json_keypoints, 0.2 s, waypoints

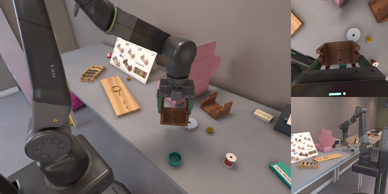R 430 -189 122, 0 0 -100, 61 -79 1, 97. Base. Camera 54 -440 514, 55 59 -59, 72 -70 -3
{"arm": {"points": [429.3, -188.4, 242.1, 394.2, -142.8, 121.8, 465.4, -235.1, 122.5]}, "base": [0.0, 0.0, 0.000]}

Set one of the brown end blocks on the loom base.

{"arm": {"points": [403.7, -132.8, 242.8, 366.4, -97.2, 122.7, 442.3, -168.2, 123.0]}}
